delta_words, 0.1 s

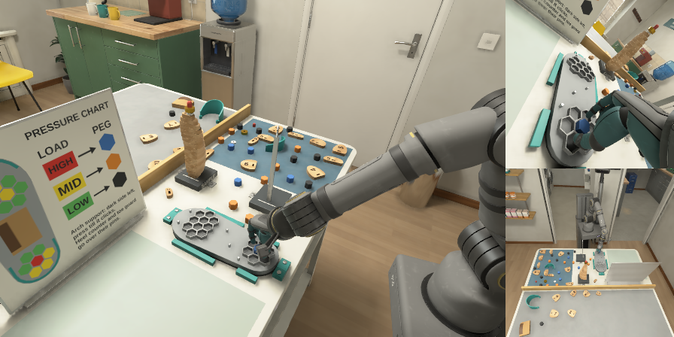R 51 554 473, 0 100 0, -51 0 86, 20, tips 13 16 105, 13 62 105, 6 36 62. Base. Camera 596, 4 58 82, 100 -7 0

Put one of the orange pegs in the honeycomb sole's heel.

R left 1 up 27 away 8 tipaway 0 open 1t500499500i500500500m500500500 B500500500
